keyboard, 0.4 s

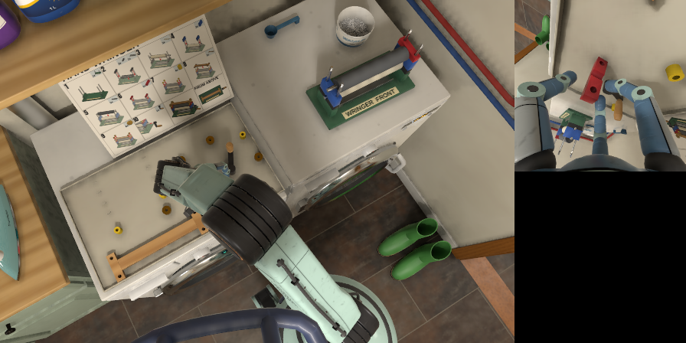R -98 1055 288, 36 91 22, -53 1 85, 38, tips 0 -47 146, 15 8 146, -15 8 147. Base. Camera 1125, 0 96 29, 100 0 0

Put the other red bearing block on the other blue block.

> d1 r1 k8 j14
